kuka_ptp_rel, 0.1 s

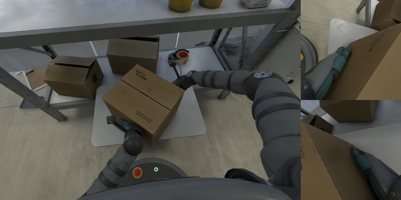R joints 68 34 -113 60 -28 38 -160, 458 -69 380, -42 82 -38, 71 5 -70, 30, tips 56 103 75, 26 142 98, 4 152 104, -18 145 98, -40 123 85. L joints -7 7 -44 111 -27 -74 174, 381 9 379, 78 -47 -41, 2 -63 77, 30, tips 55 -104 75, 28 -145 93, 4 -153 102, -18 -144 99, -40 -124 85. Torso joints 334. Camera 120 -11 959, 50 -8 -86, -15 -99 0

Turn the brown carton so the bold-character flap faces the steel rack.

R: PTP_REL {A1 0.15, A2 0.96, A3 -0.18, A4 0.29, A5 0.23, A6 -0.71, A7 0.83}
R: GRIP(28.8)
R: SET_thumb({thumb_x -1.5, thumb_y 0.9, thumb_z 0.5})
R: SET_ring({ring_x 0.0, ring_y 0.6, ring_z 1.0})
L: PTP_REL {A1 -0.95, A2 2.53, A3 1.41, A4 2.32, A5 3.47, A6 1.11, A7 -2.53}
L: GRIP(29.8)
L: SET_index({index_x -0.9, index_y -0.5, index_z -0.7})
L: SET_ring({ring_x 0.1, ring_y 0.6, ring_z -1.2})
